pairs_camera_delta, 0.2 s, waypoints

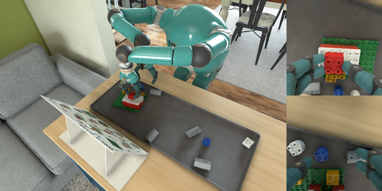R 16 -93 1049, 8 69 72, 94 20 -29, 71, tips 0 -45 145, 12 43 147, -12 43 147. L -58 -9 931, 8 70 71, -91 -23 34, 25, tips 0 20 144, 12 -22 146, -12 -21 146. Base. Camera 775, -8 -69 -72

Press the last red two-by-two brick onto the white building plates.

R: position x=+0 y=+0 z=+0 grip=+1 thumb thumb_x=+0 thumb_y=+0 thumb_z=+0 index index_x=+0 index_y=+0 index_z=+0 middle middle_x=+0 middle_y=+1 middle_z=+0 | L: position x=-8 y=+3 z=+5 rotation rx=+0.2 ry=+2.1 rz=-0.3 grip=-15 thumb thumb_x=+0 thumb_y=-30 thumb_z=-15 index index_x=+0 index_y=+25 index_z=-10 middle middle_x=+0 middle_y=+26 middle_z=-11 | base forward=+0 left=+0 turn_left=+0.0
